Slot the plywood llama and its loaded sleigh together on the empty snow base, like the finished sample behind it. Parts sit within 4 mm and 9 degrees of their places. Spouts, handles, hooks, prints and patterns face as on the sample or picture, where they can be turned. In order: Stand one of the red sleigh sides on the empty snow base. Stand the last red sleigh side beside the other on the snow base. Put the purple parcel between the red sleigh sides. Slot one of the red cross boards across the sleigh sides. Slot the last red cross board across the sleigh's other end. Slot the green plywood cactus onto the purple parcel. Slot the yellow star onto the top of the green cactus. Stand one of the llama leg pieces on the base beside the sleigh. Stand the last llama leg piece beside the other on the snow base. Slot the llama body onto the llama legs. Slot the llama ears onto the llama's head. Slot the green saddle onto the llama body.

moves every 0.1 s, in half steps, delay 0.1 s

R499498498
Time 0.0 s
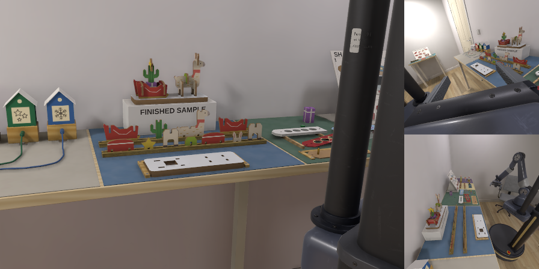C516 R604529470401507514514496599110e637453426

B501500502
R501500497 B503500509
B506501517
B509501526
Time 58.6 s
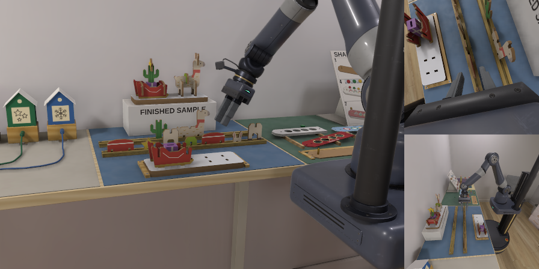C516 R518570536454587484467500595039e575459495

hold
R494516496
R486534493
R481540490
R480536493
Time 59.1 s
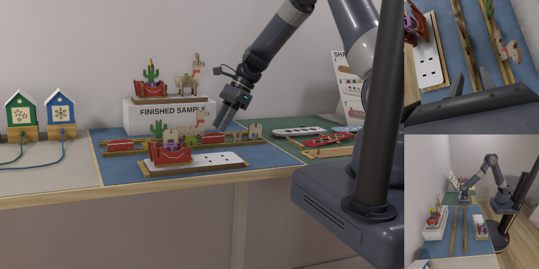C516 R516575536454587484467500595039e573461496

R484530493
R490522496
R494510496
hold
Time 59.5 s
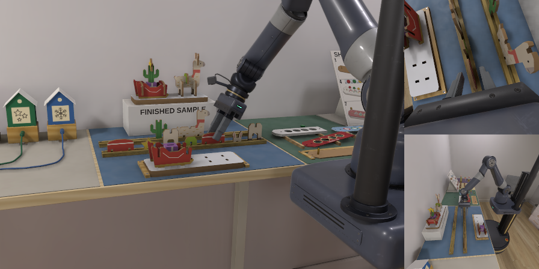C516 R512581535454587484467500595039e569465499

R504498499
hold
hold
hold
R502498499502500499461
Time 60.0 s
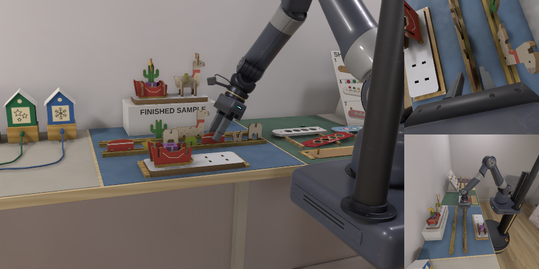C516 R512581534453587484467500595039e569465499

hold
hold
hold
hold
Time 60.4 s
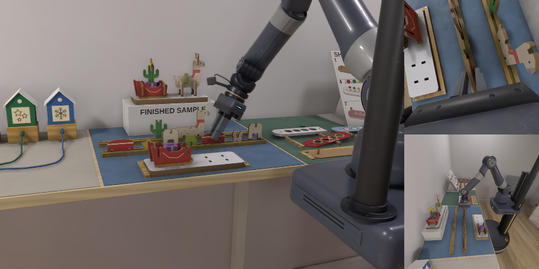C516 R512581535454587485467499595014e569465499

hold
hold
hold
R500486500
R500464500501502502500
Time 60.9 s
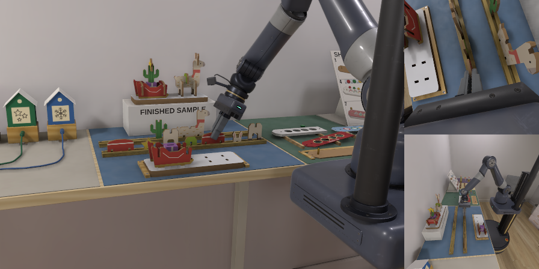C516 R512581534454587485467499595005e569465499

R493450494502510506500
R484450483504522511500
R476458473506530515500
R471468466503534514500
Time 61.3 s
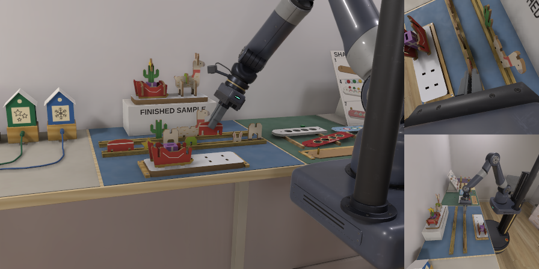C516 R510571532447585492479496598005e572459493

R471476464503534512500
R471480464504534509500
R473484465504534509500
R473486465501536508500
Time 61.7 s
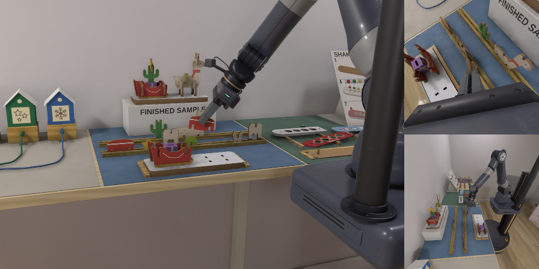C516 R503566524441580509505493600005e572453482

R473486465500536506500
R473488465502536506500
R473490465503536503500
R475490465501536502500
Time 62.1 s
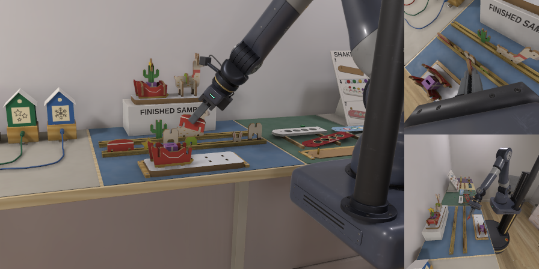C516 R497564517442577526533493594005e569450473

R475488465501536502500
R475488465501534502500
R475488465498534501500
R477490464496536501500
